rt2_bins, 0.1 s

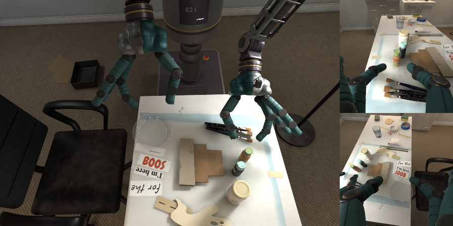R 778 -169 279, 66 8 -74, 11 -99 -1, 90, tips 0 -61 232, 37 165 206, 0 58 235, -37 165 206. L 814 178 89, 86 -7 -50, -8 -100 0, 69, tips 0 51 232, 37 -164 206, 0 -46 234, -37 -164 206. Camera 1168 -69 808, -53 -6 -84, -2 100 -6

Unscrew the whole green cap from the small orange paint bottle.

0 128 128 128 128 128 128 142 128 128 128 128 128 128 128 128 128 128 128 128 135 128 124 128 128 128 175 128 134 128 128 128 128 128 122 128 128 128 128
